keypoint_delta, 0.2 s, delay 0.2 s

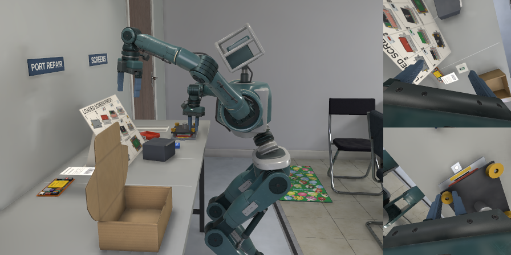R 4 445 1842, -3 100 -2, -90 -2 43, 26. L -247 172 1343, -12 99 3, 65 10 -75, 110. Base. Camera 504, 0 23 97, 100 1 0

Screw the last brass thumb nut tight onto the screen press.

R500501503492499494515501502 L500500501501499499501499499 B500500500
